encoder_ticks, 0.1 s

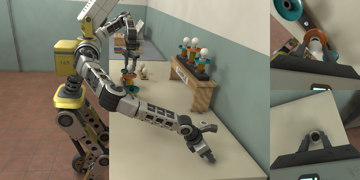R joints 69 68 -87 62 -80 30 -12, 582 -540 21, 67 0 -74, 0 -100 0, 38. L joints 121 33 -104 128 -67 78 129, 296 84 178, 0 0 -100, 63 -78 0, 56. Torso joints 377. Base. Camera 153 -1155 618, 13 89 -43, 99 -12 7
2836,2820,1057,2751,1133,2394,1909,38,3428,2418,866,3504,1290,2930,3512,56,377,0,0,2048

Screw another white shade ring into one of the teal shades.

2836,2820,1057,2750,1133,2394,1909,25,3467,2409,827,3503,1310,2898,3820,56,377,0,0,2048
